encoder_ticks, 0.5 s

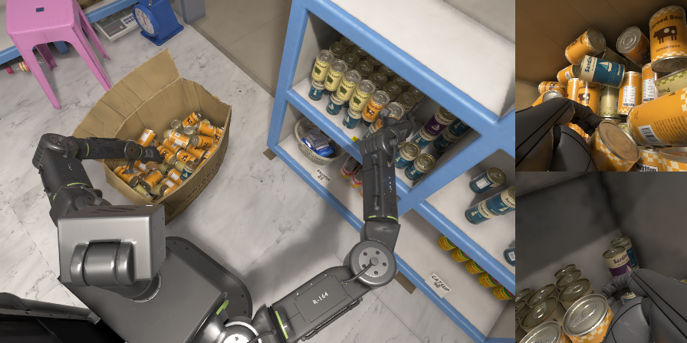R joints 100 31 -98 59 44 -41 135, 807 -225 650, 75 48 -44, 53 -84 -1, 62, tips 13 2 105, 20 76 105, 6 76 105, -8 34 55, -18 33 49. L joints 38 71 -90 73 115 -10 -70, 401 498 145, 4 34 -94, -75 64 20, 47, tips 13 -9 104, 20 -68 105, 5 -68 105, -8 -35 48, -18 -34 44. Torso joints 203. Base. Camera 87 -184 1364, 40 21 -89, 58 -81 7
3183,2398,934,2721,2549,1576,3584,62,13,2,105,20,76,105,6,76,105,-8,34,55,-18,33,49,2483,2858,1026,2883,3351,1932,1257,47,13,-9,104,20,-68,105,5,-68,105,-8,-35,48,-18,-34,44,203,0,0,2048

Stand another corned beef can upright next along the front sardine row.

3212,2536,930,2968,2489,1496,3665,68,13,-2,105,20,80,105,6,80,105,-8,34,54,-18,33,50,2664,2975,917,3062,3053,1872,1585,32,15,-44,95,18,-49,101,4,-50,100,-9,-36,46,-18,-35,43,204,0,0,2048
